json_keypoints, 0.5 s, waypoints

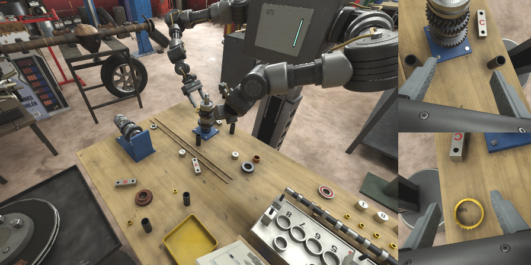R 367 -240 58, -3 66 -75, 100 4 0, 67. L 477 23 157, -29 -54 -79, -88 47 0, 72. Base. Camera 958 410 618, -50 -55 -67, -74 67 0
{"right": {"points": [370.3, -318.8, 148.2, 323.5, -242.1, 57.6, 409.9, -238.2, 57.6]}, "left": {"points": [512.1, 88.4, 251.3, 436.5, 45.1, 156.8, 517.8, 1.5, 156.7]}, "base": [0.0, 0.0, 0.000]}

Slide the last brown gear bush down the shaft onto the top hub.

{"right": {"points": [368.9, -320.4, 110.0, 322.0, -243.8, 19.4, 408.4, -239.9, 19.2]}, "left": {"points": [512.3, 88.5, 251.2, 436.7, 45.1, 156.7, 518.0, 1.6, 156.6]}}
